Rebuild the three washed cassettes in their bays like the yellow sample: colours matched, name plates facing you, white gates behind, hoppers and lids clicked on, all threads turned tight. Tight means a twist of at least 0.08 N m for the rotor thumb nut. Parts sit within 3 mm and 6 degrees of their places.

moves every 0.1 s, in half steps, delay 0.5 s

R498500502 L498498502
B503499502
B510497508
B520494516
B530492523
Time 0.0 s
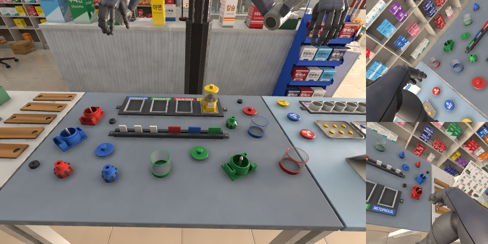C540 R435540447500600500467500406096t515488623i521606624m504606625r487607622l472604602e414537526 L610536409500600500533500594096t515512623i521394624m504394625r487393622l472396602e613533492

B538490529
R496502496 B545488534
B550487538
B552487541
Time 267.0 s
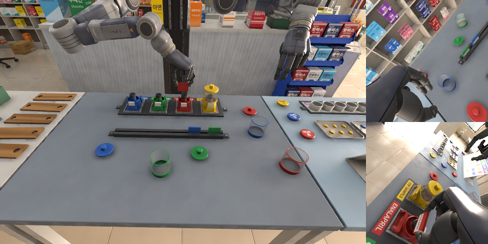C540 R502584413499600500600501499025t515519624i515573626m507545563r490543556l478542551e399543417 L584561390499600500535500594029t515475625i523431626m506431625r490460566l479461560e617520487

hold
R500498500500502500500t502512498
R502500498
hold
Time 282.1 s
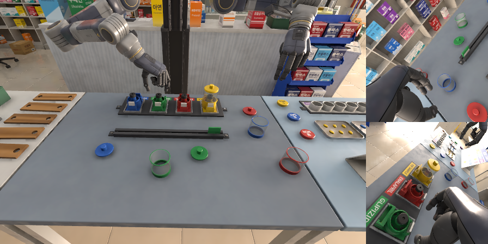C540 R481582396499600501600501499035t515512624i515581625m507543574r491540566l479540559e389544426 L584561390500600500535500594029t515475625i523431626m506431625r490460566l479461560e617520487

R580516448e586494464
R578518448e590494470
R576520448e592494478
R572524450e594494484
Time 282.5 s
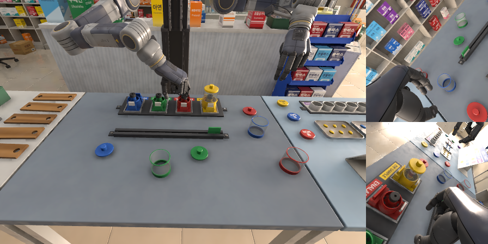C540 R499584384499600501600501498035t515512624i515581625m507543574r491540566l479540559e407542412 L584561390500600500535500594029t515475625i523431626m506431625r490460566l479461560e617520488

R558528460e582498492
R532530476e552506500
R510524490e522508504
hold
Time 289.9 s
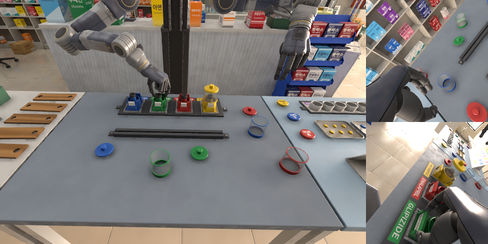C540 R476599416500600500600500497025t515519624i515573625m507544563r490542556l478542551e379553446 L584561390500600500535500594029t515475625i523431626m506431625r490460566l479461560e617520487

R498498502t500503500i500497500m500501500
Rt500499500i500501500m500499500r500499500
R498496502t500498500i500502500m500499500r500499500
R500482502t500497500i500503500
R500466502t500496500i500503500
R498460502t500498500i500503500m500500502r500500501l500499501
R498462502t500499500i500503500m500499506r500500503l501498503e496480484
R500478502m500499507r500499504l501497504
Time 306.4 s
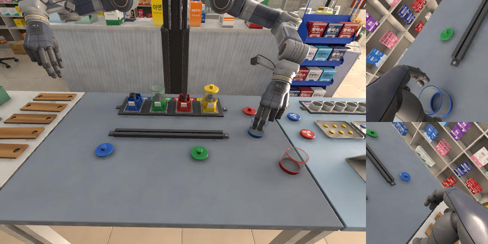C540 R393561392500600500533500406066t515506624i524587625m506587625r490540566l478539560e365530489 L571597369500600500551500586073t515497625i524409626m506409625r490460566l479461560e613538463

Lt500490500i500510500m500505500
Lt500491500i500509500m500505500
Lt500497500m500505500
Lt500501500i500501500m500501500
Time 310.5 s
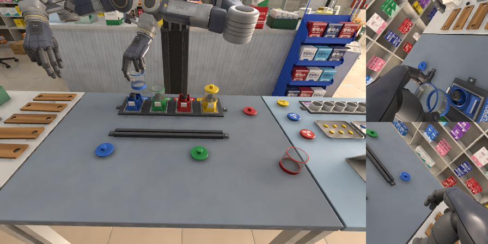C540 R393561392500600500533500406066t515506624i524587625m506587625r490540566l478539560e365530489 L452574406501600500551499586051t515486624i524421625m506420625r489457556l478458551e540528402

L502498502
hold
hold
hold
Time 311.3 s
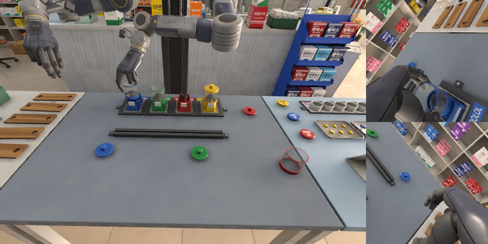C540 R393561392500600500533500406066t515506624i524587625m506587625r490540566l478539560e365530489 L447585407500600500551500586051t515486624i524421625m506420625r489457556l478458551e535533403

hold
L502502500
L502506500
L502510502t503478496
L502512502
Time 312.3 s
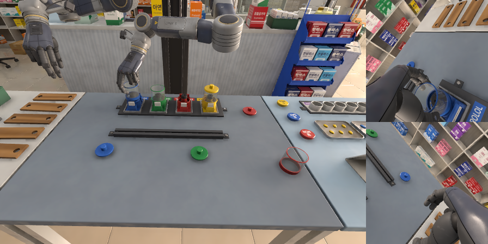C540 R393561392500600500533500406066t515506624i524587625m506587625r490540566l478539560e365530488 L448587407500600500551500586051t516486624i524421625m506421625r489457556l478458551e536534404

hold
Lt500477496i498513498m500511498
hold
L502502502t501471494i498516498m500514497
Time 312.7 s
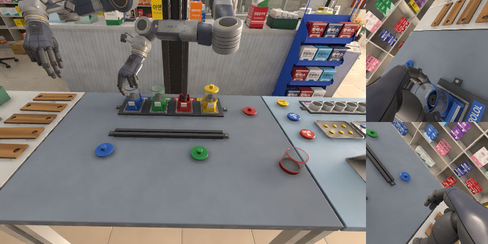C540 R393561392500600500533500406066t515506624i524587625m506587625r490540566l478539560e365530488 L448589407500600500551500586051t517486625i524421625m506421625r489457556l478458551e536535404

L502510502t502460489i498522496m500519495
L502516502t502460488
L502522502t502459487m500520494
L504530502
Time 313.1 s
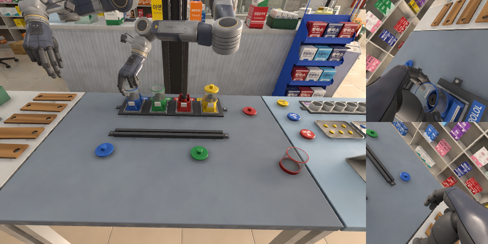C540 R393561392500600500533500406066t515506624i524587625m506587625r490540566l478539560e365530488 L448589407500600500551500586050t517486624i524421625m506421625r489457556l478458551e536535404

L504532502t503461489m499519495
L504534504t502463490i498519496m500518495
L504536504t502465492i498518497m500516497e498508502
Lt502467492i498516497m500515497
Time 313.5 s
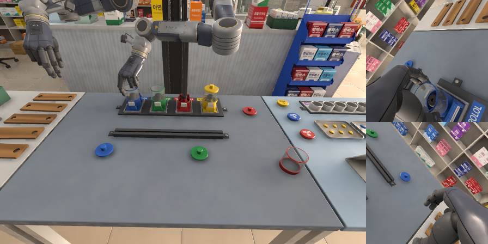C540 R393561392500600500533500406066t515506624i524587625m506587625r490540566l478539560e365530488 L448590407499600500551501586049t516486624i524422625m506422625r489457556l478458551e536536404

Lt502468493i498515498m500513498
Lt502469494i498514498
L506532504t502468494
Lt502467493i498515497
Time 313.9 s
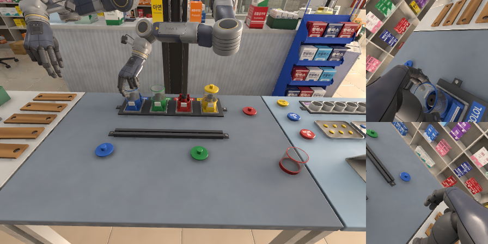C540 R393561392500600500533500406066t515506624i524587625m506587625r490540566l478539560e365530488 L447591407499600499551501586049t515487624i524423625m506423624r489457556l478458551e536536404

Lm500514498
Lt503464492i498516497m500515497
Lt503463491i498517497m501516497
Lt503462490i498518497
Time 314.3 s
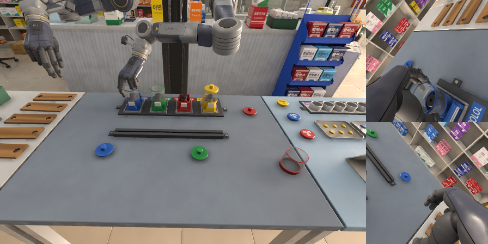C540 R393561392500600500533500406066t515506624i524587625m506587625r490540566l478539560e365530488 L447591407499600499551502586050t515488624i524423625m505423624r489457556l478458551e536536404

hold
hold
hold
Lt503463491i498517497
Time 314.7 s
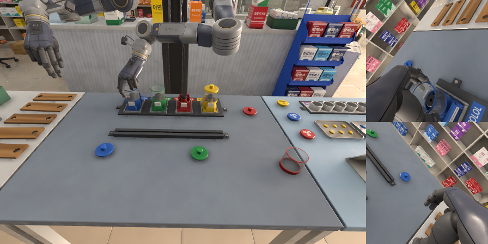C540 R393561392500600500533500406066t515506624i524587625m506587625r490540566l478539560e365530488 L447591407499600499551501586050t515488624i524423625m505423624r489457556l478458551e536536404

Lt503465492i498516497m500515497
hold
Lt503467493i498515498m500514497
Lt502468494
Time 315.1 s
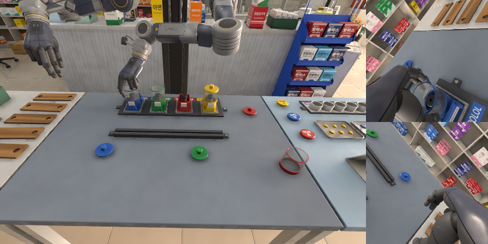C540 R393561392500600500533500406066t515506624i524587625m506587625r490540566l478539560e365530488 L447591407499600499551501586049t515487624i524423625m506423624r489457556l478458551e536536404

L506516504i498514498m500513498
L506502504t502473495i498512498m500511498
L504500504t501489499i499505499m500505499
L504500504t500501500i500500499m500500499
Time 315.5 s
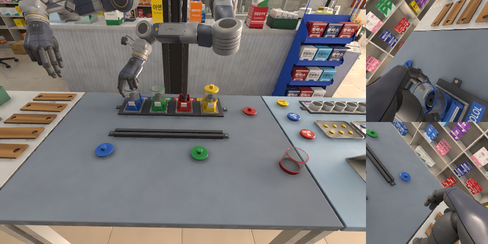C540 R393561392500600500533500406066t515506624i524587625m506587625r490540566l478539560e365530488 L447591407499600499551501586049t515487624i524423625m505423624r489457556l478458551e536536404

Lt500502500i500499500m500499500
L504498504t500503499i500498500m500498500
L504478502t500503499i500497500m500497500
L504456502t500503500i500496500m501495500r500502502l500501502
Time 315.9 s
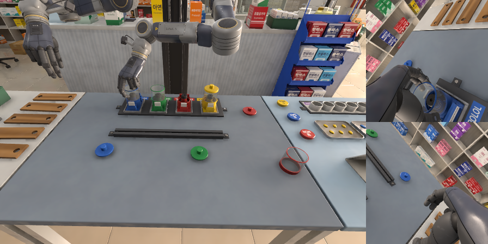C540 R393562392500600500533500406066t515506624i524587625m506587625r490540566l478539560e365530488 L447591407500600500551500586050t515487624i524423625m505422624r489457556l478458551e536536404

L526444488t500508501i499489501m501488501r500501504l500501503e524470492
L556444472m501491501r501503504l501502505e560464490
L578458458t500504500r500501506l501501503e590476496
L592478452r500501503l501502504e602490508
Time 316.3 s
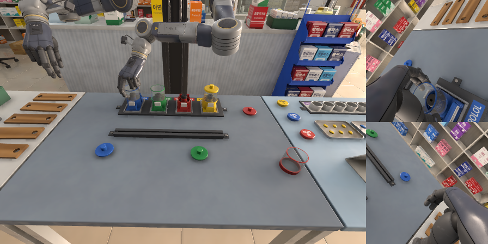C540 R393561392500600500533500406066t515506624i524587625m506587625r490540566l478539560e365530488 L448590407500600500551500586056t515490624i524420625m505420624r489457556l478458551e536535404

L596490450r500500502l501501504e608496518
L596496448r500500502l501501503e606498528
L596498448r500500502l500500502e602496536
L596500450r500500502l500500501e596498544
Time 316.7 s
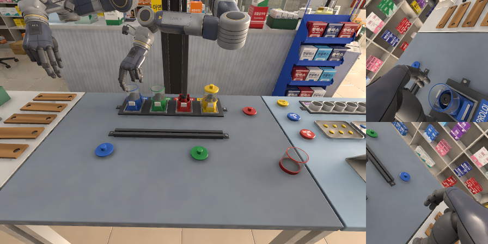C540 R393561392500600500533500406066t515506624i524587625m506587625r490540566l478539560e365530488 L456579403500600500551500586074t515498624i524409626m506409625r490460560l478460555e548529402

L596502450r500500502e588494548
L596502448
L596504448
L596506448e562496554
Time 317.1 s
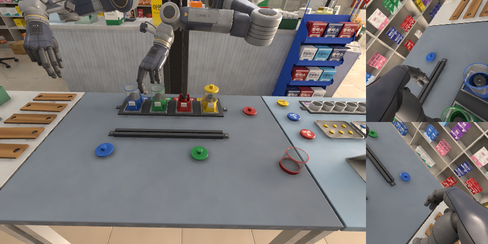C540 R393561392500600500534500406066t515506624i524587625m506587625r490540566l478539560e365530489 L477576391500600500551500586074t515498624i524409626m506409625r490460564l479461559e573528408

L596506448e554494552
L596506448e546500550
L596508450e536500544
L596508450e528502538
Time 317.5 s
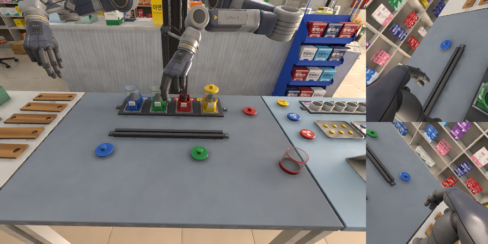C540 R393561392500600500533500406066t515506624i524587625m506587625r490540566l478539560e365530489 L498577379500600500551500586074t515498624i524409626m506409625r490460566l479461560e591528420

L596508448e522504532
L594510448e514508524
L594510448e510508518
L594510448e504510510
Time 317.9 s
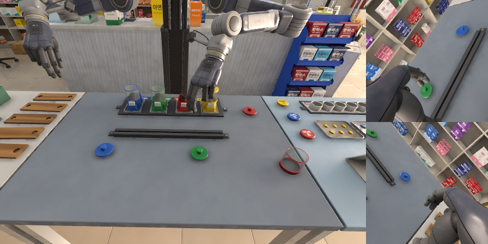C540 R393561392500600500533500406066t515506624i524587625m506587625r490540566l478539560e365530489 L519578367500600500551500586074t515498624i524409626m506409625r490460566l479461560e602527432

L594512450e500514506
L594514450e494516496
L594514450e488516486
L594514450e484512482
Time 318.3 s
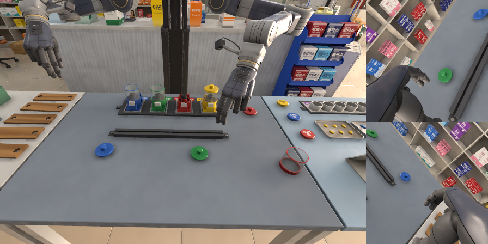C540 R393561392500600500533500406066t515506624i524587625m506587625r490540566l478539560e365530489 L540581355500600500551500586074t515498624i524409626m506409625r490460566l479461560e606528437

L592516450e478508474
L588520452
L568524464
L540528480
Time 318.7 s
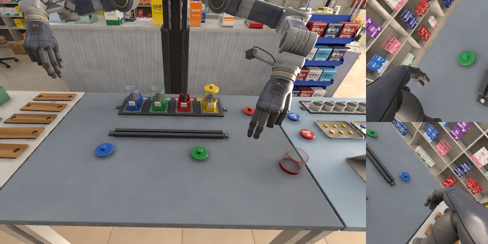C540 R393561392500600500533500406066t515506624i524587625m506587625r490540566l478539560e365530489 L562584344499600500551500586074t515498624i524409626m506409625r490460566l479461560e604532437

L518518492
L506506500
hold
hold
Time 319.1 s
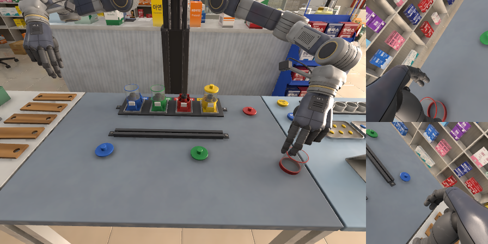C540 R393561392500600500533500406066t515506624i524587625m506587625r490540566l478539560e365530489 L581588333499600500551500586074t515498624i524409626m506409625r490460566l479461560e599534430

hold
hold
hold
L498498502
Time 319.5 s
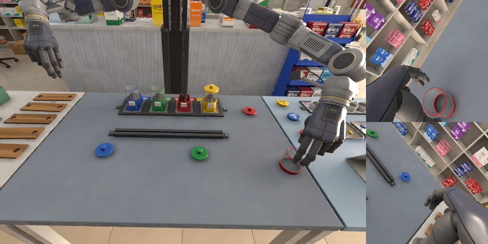C540 R393561392500600500533500406066t515506624i524587625m506587625r490540566l478539560e365530489 L585591331500600500551500586074t515498624i524409626m506409625r490460566l479461560e597535428

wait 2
L500508502500498500500
L502520504
L502530504
L500532502t500494500i500502499m500504500
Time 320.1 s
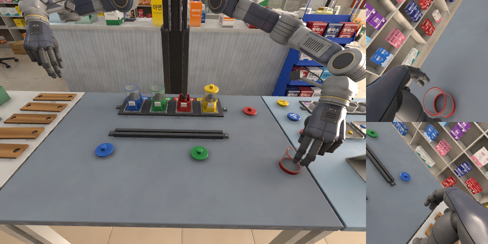C540 R393561392500600500533500406066t515506624i524587625m506587625r490540566l478539560e365530489 L585591331500600500551500586074t515498624i524409626m506409625r490460566l479461560e597535428

L500526502i500503499m500505500
L500516502i500504499m500505500
Lt500496500i500502500m500501500
L500502502t500490500i500505501m500504500r500500498l500500499
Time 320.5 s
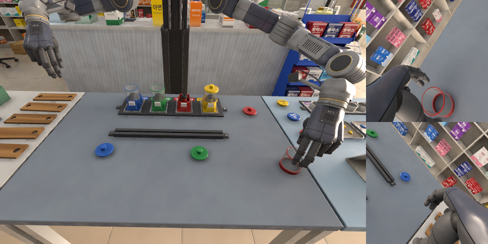C540 R393561392500600500533500406066t515506624i524587625m506587625r490540566l478539560e365530489 L585594331500600500550500586074t515498624i524409626m506409625r490460566l479461560e596537429

Lt500496500i500506500m500504500r500499500l501500500
Lt500495500m500505500r500500501
Lt500496500i500505500m500505500r500500501
Lt500501500i500499500m500505500
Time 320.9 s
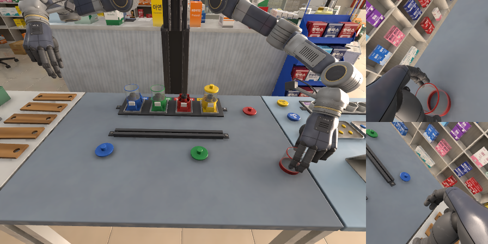C540 R393561392500600500533500406066t515506624i524587625m506587625r490540566l478539560e365530489 L585600331500600500550500586064t515492624i523412625m506414625r490460566l479461560e595539428

Lt500496500i500502500m500501500
Lt500487499i500506500m500504499r500500498l500500498
Lt501478497i499510499m500508498r500500497l500500497
Lt501478496i499511499m500510498r500500497
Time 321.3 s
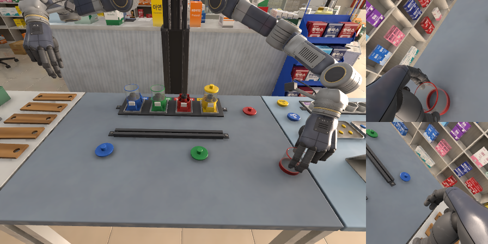C540 R393561392500600500533500406066t515506624i524587625m506587625r490540566l478539560e365530489 L585600331500600500550500586054t515487624i523418625m506418625r490460566l479461560e595539428

Lt502478496i499513499m500512498r500500497l501500497
Lr500500497
Lr500500497l501499498
Lr500500497l500500498
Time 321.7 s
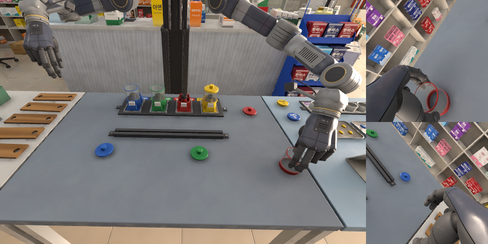C540 R393561392500600500533500406066t515506624i524587625m506587625r490540566l478539560e365530489 L585600331500600500550500586052t515485624i524419625m506419625r490460564l479461558e595539428

hold
L498496504r500499497l500500498
L490480510
L480464520e524482520
